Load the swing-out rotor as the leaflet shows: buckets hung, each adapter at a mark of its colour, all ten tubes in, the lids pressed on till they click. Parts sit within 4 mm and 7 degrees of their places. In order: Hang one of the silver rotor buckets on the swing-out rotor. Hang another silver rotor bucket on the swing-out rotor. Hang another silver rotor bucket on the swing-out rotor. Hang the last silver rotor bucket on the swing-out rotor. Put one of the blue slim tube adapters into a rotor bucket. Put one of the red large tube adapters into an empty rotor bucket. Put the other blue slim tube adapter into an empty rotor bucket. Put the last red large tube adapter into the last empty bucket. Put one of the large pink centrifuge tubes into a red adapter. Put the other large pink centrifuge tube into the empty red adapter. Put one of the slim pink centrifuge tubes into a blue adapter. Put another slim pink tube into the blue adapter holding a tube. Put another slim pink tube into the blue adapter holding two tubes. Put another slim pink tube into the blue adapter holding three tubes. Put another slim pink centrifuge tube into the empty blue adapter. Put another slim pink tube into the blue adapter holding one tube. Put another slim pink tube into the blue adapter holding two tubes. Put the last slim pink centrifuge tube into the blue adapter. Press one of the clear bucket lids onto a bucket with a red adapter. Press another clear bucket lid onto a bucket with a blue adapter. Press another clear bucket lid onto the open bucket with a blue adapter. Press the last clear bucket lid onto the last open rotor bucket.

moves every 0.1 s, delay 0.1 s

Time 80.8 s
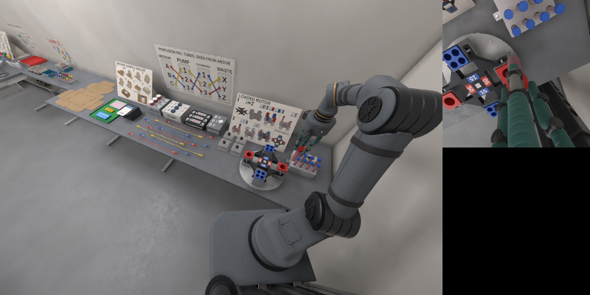C552 R595643362502600501599499484033e584546310

R475507489
R487511494
R495508498
hold
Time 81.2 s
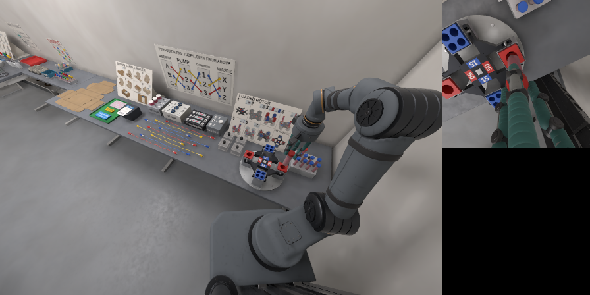C552 R585646358501600500599499484033e579544306

hold
hold
hold
hold
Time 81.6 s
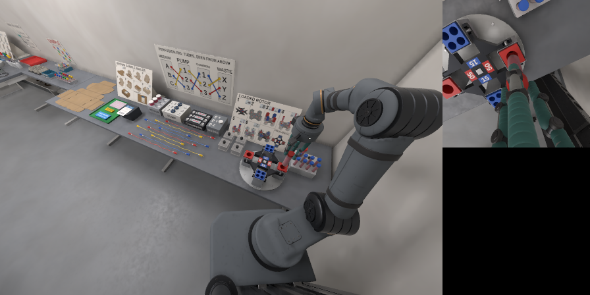C552 R585646358501600501599499484033e579544306

hold
hold
R500503500499500502500
R500507501499500503500
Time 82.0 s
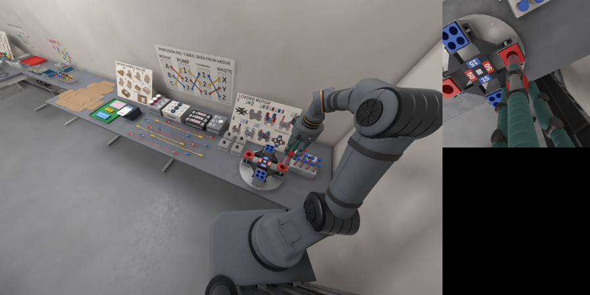C552 R585646358501600500599499484033e579544306

R501514501
R500520501
R500529500
R500536500
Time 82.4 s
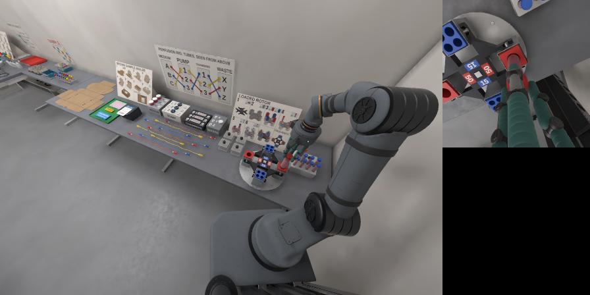C552 R586655358498600499599502484033e581547312

R500536500
R500530500500499500500
R499522500
R500516500
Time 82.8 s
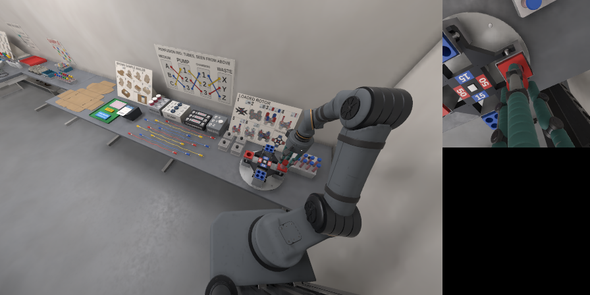C552 R586668358498600499599502485033e582551318

R500508500
hold
hold
hold
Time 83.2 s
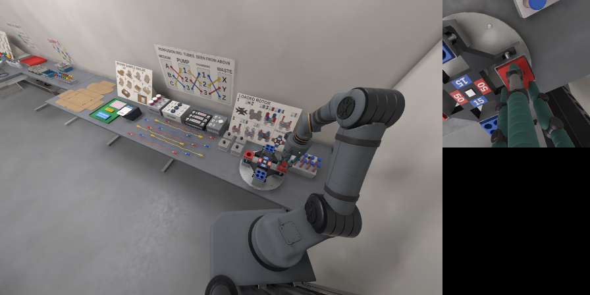C552 R586671358498600499599502485033e582553321

hold
R500500500
hold
hold
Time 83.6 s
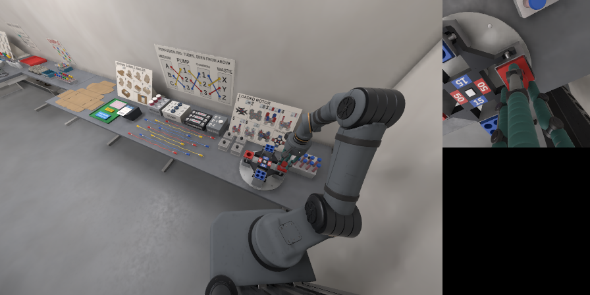C552 R586671358498600499599502485033e582552321

hold
R500500500500500500511
hold
hold
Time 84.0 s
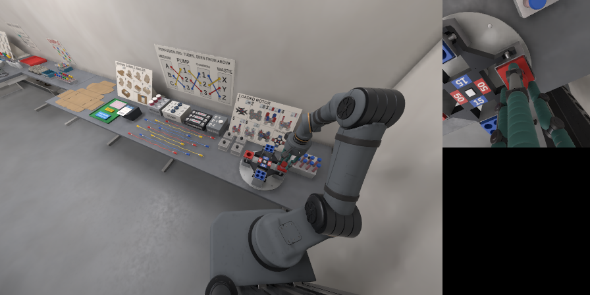C552 R586671358498600499599502485038e582552321

hold
R500495500
R500485500
R503474502
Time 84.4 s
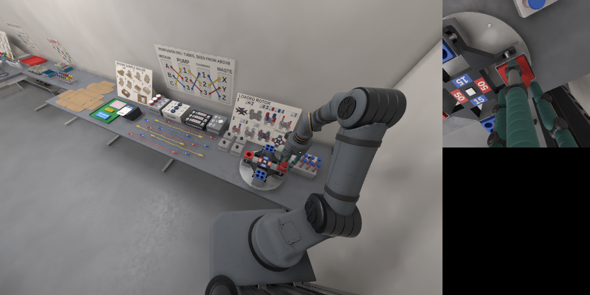C552 R586668358498600499599502485044e582551319

R508465505
R516466512
R527478520
R535494527500500500500
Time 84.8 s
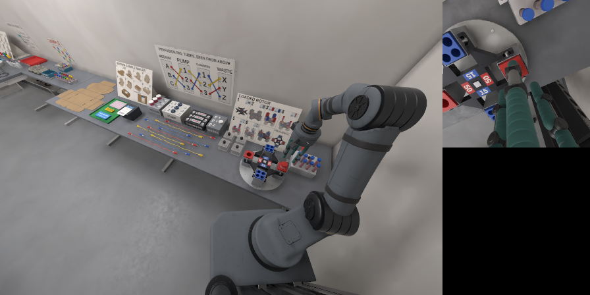C552 R591655362498600500599502485044e582548315

R540508530
R541515531501500499500e522524527
R541517531e523528527
R541517531
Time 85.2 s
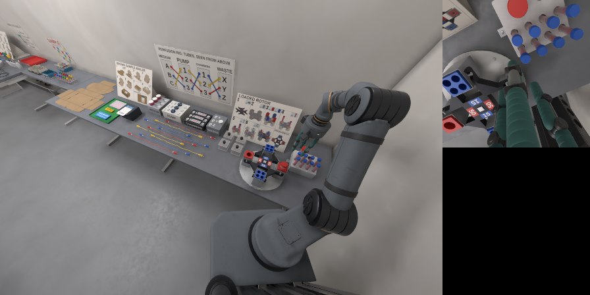C552 R607659374498600500599502485044e590555324

R541517531
R536516528502500498500
R527512521
R517507513
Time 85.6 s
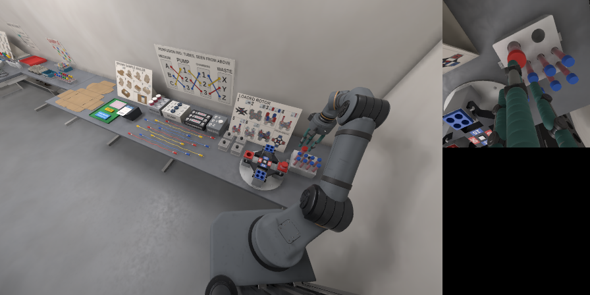C552 R623665386499600500599501485044e599568336

hold
R502501502
hold
hold
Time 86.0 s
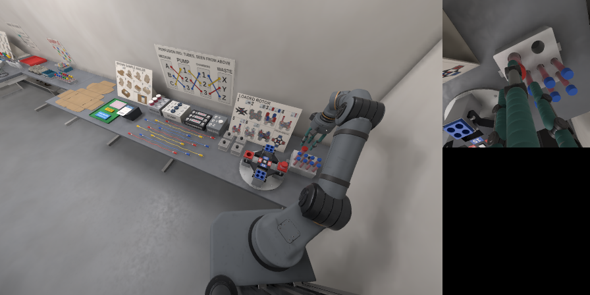C552 R626666388500600501599500485044e601571339

hold
hold
hold
hold
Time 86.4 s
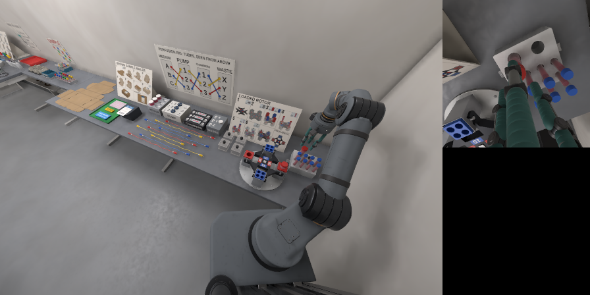C552 R626666388500600501599500485044e601571339

hold
R500509500500501500500
R501517499
R501520499
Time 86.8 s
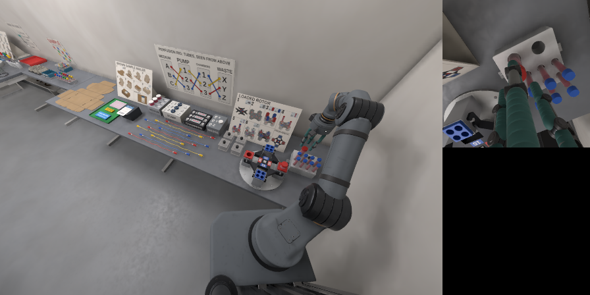C552 R626669388500600501599500484044e602572339

R501518499500500500485
R500512500
R500505500
R500501500
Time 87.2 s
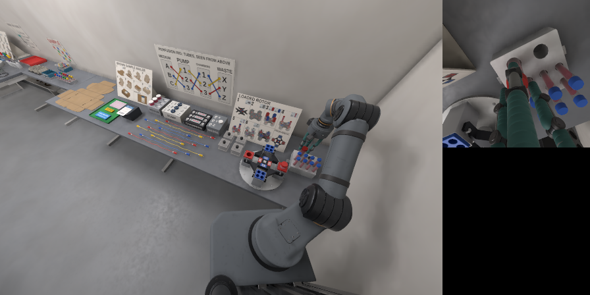C552 R627675388500600501599500484034e603575341

hold
hold
hold
hold
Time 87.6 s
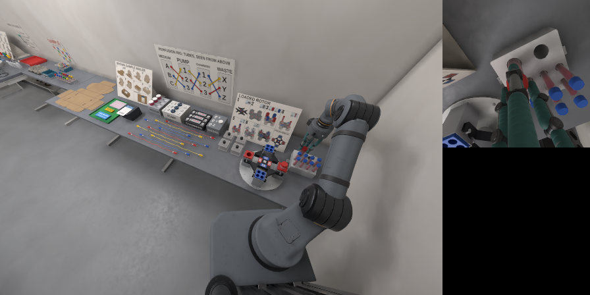C552 R627675388500600501599500484033e603575341

hold
R500490500
R500477500
R500465500
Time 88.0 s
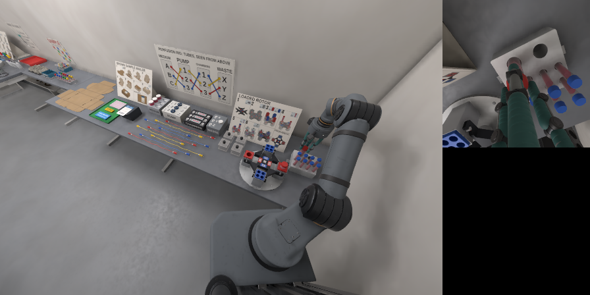C552 R627672388500600501599500484033e602574340

R499458500
R495455500
R489457499
R477463497
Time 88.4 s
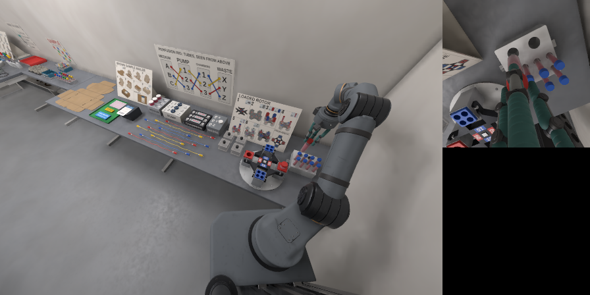C552 R625655388500600502599500484033e600567337

R465470496
R455483495
R448493495e475485490
R446499495499500500500e475488491
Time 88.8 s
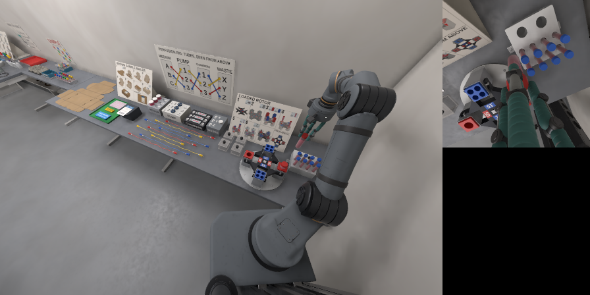C552 R609644386500600502599500484033e591557332

R447501494e476489492
R446502494
R446502495
R445501495
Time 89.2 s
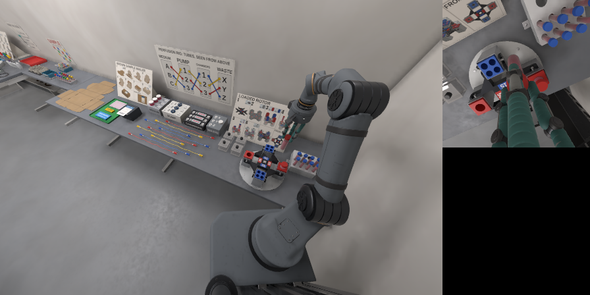C552 R586645384501600501599500484033e579552328

R446501495
R446501495
R446501494
R447501495
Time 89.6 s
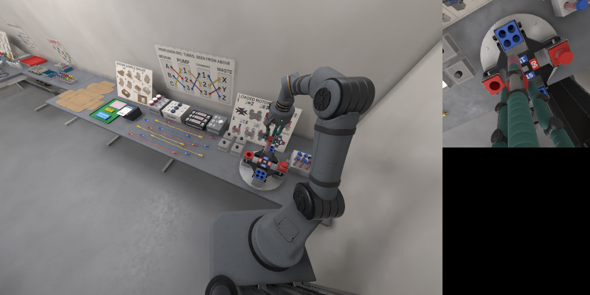C552 R562645382500600501599500484033e568550327

R450501495500500500500
R459501496
R472501497
R487500499
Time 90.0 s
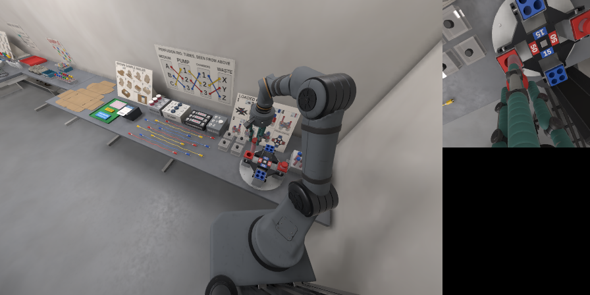C552 R543646380501600501599499484033e558548328

hold
hold
hold
R500500500
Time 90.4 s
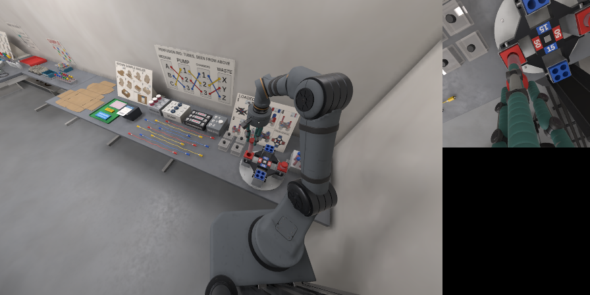C552 R541646380500600501599500484033e557548328

hold
hold
R500504499499500502500
R499508498498500503500
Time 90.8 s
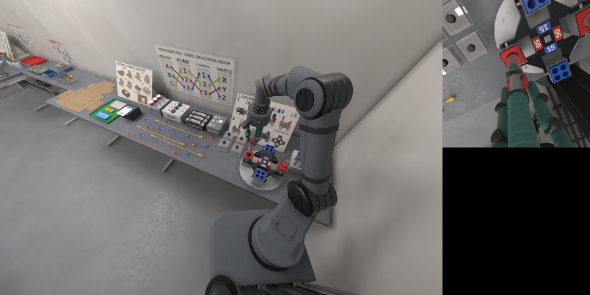C552 R541646380500600501599500484033e557549328

R500515499
R500521500499500501500
R499529500e500513510
R500536499
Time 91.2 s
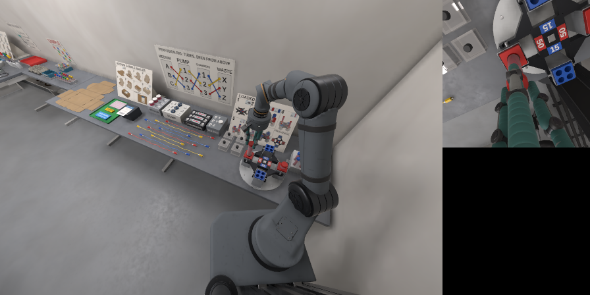C552 R541654379497600498599502484033e557551331

R501536499
R500530500
R500522501
R500516500
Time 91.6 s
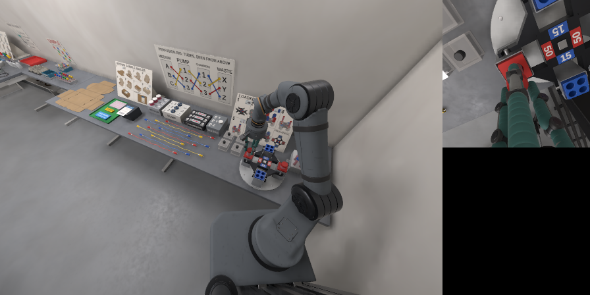C552 R540668379497600498599502484033e556557336

R500508500
hold
hold
R500500500
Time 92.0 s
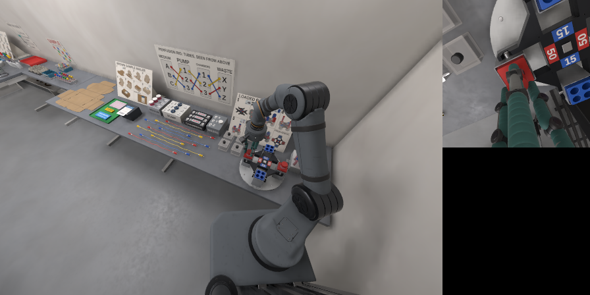C552 R540671380497600499599503484033e556559338

hold
hold
hold
hold
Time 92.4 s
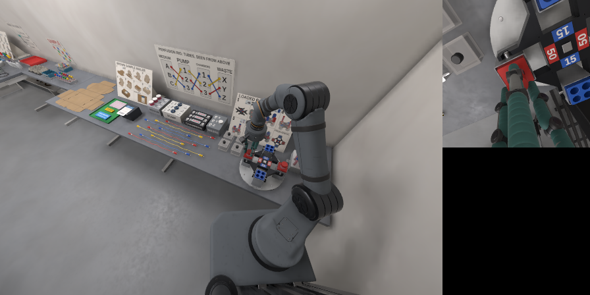C552 R540671379497600499599503484033e556559338

R500500500500500500511
hold
hold
hold
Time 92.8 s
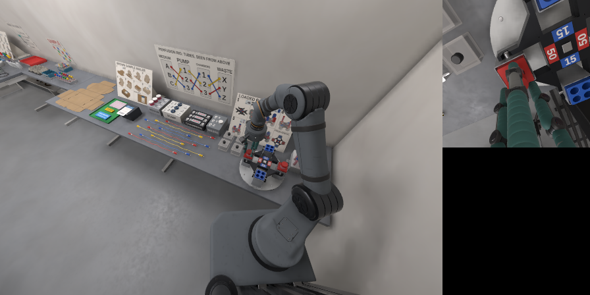C552 R540671379497600499599503484041e556559338

hold
hold
R500495500
R500486500
